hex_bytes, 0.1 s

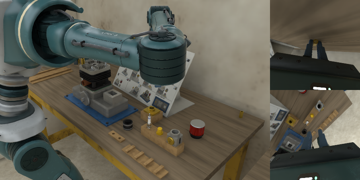R 72 356 740, 1 100 0, 11 0 -99, 22. L -215 602 1453, 71 70 -7, 10 0 100, 15. Base. Camera 619, 0 46 89, 100 0 0

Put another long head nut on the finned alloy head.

800800800800800800CD37A48017A6800800800FFF800800800
